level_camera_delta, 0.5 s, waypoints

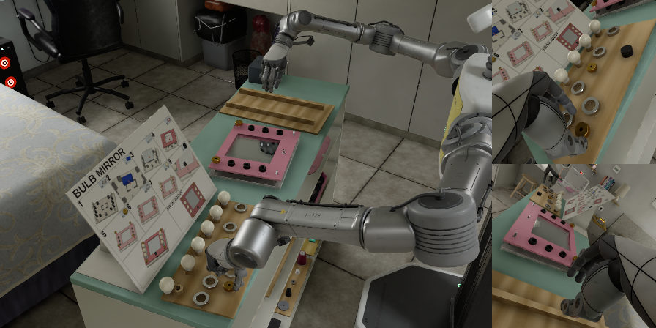R 92 792 1570, -10 98 -14, -57 -17 -80, 36, tips 14 25 134, 26 77 135, 7 77 135, -11 43 72. L -44 876 760, 0 100 1, 62 0 -79, 25, tips 14 -22 134, 17 -79 135, 7 -47 80, -11 -43 71. Base. Camera 1740, 0 59 81, 100 1 0

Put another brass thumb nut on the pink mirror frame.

R500500500500500500501t500500500i500501500m500500500r500500500 L500519499500500500491t501495500i500507500m500500500r500500500 B500500500
